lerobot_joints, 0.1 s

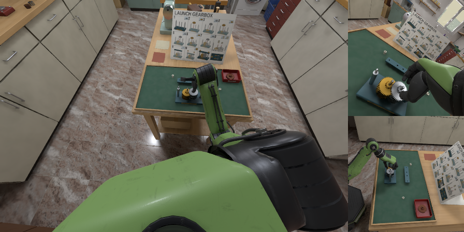R joints 15 15 121 -101 25, 504 -257 120, 0 0 -100, 91 -41 0, 27, tips 15 26 124, 24 67 125, 6 68 125, -10 41 60. Torso joints 685. Base. Camera 110 -18 639, 43 -13 -89, -29 -96 0
{"j1.pos": 14.6, "j2.pos": 15.2, "j3.pos": 120.8, "j4.pos": -101.4, "j5.pos": 24.9, "grip.pos": 28, "thumb_x.pos": 14.8, "thumb_y.pos": 25.6, "thumb_z.pos": 124.0, "index_x.pos": 24.1, "index_y.pos": 67.2, "index_z.pos": 125.1, "middle_x.pos": 6.3, "middle_y.pos": 67.8, "middle_z.pos": 125.2, "ring_x.pos": -10.0, "ring_y.pos": 40.9, "ring_z.pos": 60.1, "t1.pos": 684.6, "forward.pos": 0.0, "left.pos": 0.0, "turn_left.pos": 0.0}

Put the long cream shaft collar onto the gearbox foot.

{"j1.pos": 20.2, "j2.pos": 13.6, "j3.pos": 118.0, "j4.pos": -103.6, "j5.pos": 21.4, "grip.pos": 30, "thumb_x.pos": 14.9, "thumb_y.pos": 25.0, "thumb_z.pos": 124.0, "index_x.pos": 24.1, "index_y.pos": 67.8, "index_z.pos": 125.1, "middle_x.pos": 6.3, "middle_y.pos": 68.1, "middle_z.pos": 125.1, "ring_x.pos": -10.0, "ring_y.pos": 40.4, "ring_z.pos": 64.9, "t1.pos": 684.6, "forward.pos": 0.0, "left.pos": 0.0, "turn_left.pos": 0.0}
